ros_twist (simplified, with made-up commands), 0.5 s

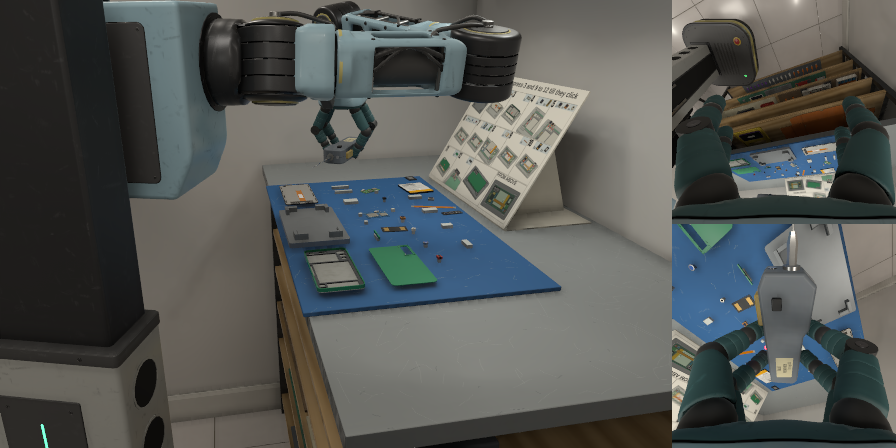R 401 -276 173, 17 -3 -99, 17 99 0, 32, tips 19 -22 130, 19 26 131, -19 24 131, -19 -22 131. L 443 239 187, 0 -26 -97, 100 -1 0, 112, tips 19 66 131, 19 -66 131, -19 -66 131, -19 66 131. Base. Camera -664 -434 401, 93 16 -33, 16 -99 -1

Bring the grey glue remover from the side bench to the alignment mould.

right_twist: {linear: {x: -0.001, y: 0.020, z: -0.017}, angular: {x: 0.00, y: 0.00, z: -0.71}}
right_gripper: {position: 0.017}
right_thumb: {thumb_x: 0.000, thumb_y: 0.000, thumb_z: 0.000}
right_index: {index_x: 0.000, index_y: 0.000, index_z: 0.000}
right_middle: {middle_x: 0.000, middle_y: 0.000, middle_z: 0.000}
right_ring: {ring_x: 0.000, ring_y: 0.000, ring_z: 0.000}
left_twist: {linear: {x: 0.000, y: 0.000, z: 0.000}, angular: {x: 0.00, y: 0.00, z: 0.00}}
left_gripper: {position: 0.112}
left_thumb: {thumb_x: 0.000, thumb_y: 0.000, thumb_z: 0.000}
left_index: {index_x: 0.000, index_y: 0.000, index_z: 0.000}
left_middle: {middle_x: 0.000, middle_y: 0.000, middle_z: 0.000}
left_ring: {ring_x: 0.000, ring_y: 0.000, ring_z: 0.000}
cmd_vel: {linear: {x: 0.000, y: 0.000}, angular: {z: 0.000}}
